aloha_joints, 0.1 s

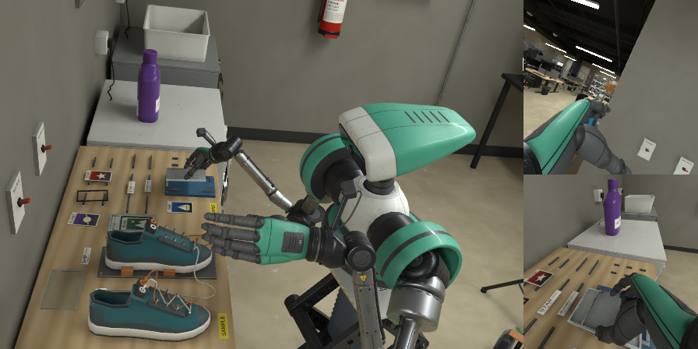R joints -1 17 49 122 2 -86 74, 344 -616 85, 58 -8 -81, -22 -97 -7, 40, tips 16 9 125, 15 84 125, 6 45 63, -10 42 56, -22 42 51. L joints 55 43 2 127 55 -70 79, 496 192 510, 53 -80 -28, -82 -41 -39, 96, tips 15 12 123, 21 -106 124, 4 -106 125, -13 -107 122, -28 -104 102. Torso joints 254. Base. Camera 782 865 1062, -37 -77 -53, -93 35 15
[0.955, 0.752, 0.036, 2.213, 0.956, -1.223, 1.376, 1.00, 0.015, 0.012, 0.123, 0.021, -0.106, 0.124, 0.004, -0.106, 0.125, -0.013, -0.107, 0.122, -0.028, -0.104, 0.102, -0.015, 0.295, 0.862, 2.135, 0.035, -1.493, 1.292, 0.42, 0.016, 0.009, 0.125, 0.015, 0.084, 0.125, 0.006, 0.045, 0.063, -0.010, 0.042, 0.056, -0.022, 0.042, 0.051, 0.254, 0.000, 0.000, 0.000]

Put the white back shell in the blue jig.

[0.955, 0.753, 0.036, 2.213, 0.956, -1.223, 1.377, 1.00, 0.015, 0.012, 0.123, 0.021, -0.106, 0.124, 0.004, -0.106, 0.125, -0.013, -0.107, 0.122, -0.028, -0.104, 0.102, -0.061, 0.266, 0.930, 2.116, 0.072, -1.433, 1.252, 0.25, 0.016, 0.022, 0.124, 0.017, 0.071, 0.125, 0.006, 0.045, 0.063, -0.011, 0.043, 0.056, -0.021, 0.042, 0.051, 0.254, 0.000, 0.000, 0.000]
